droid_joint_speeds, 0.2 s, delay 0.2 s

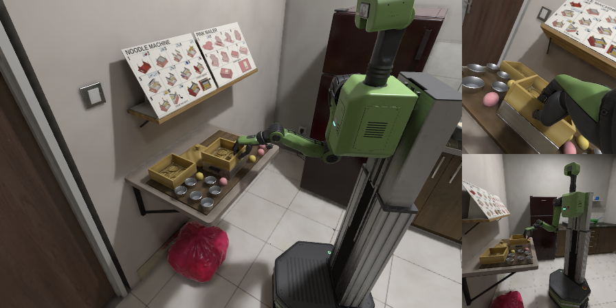R joints -8 11 126 -60 19, 486 -206 106, 37 2 -93, 92 -16 36, 2, tips 16 39 123, 21 58 126, 4 53 125, -13 50 121. Torso joints 735. Base. Camera 393 813 828, 10 -82 -57, -99 -12 -1

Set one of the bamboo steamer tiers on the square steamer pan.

[0.00, 0.00, 0.00, 0.00, 0.00, 0.98, -0.009, -0.096, 0.035, 0.004, 0.071, 0.025, -0.004, 0.036, 0.015, -0.004, 0.021, 0.005, 0.000, 0.000, 0.000, 0.00]
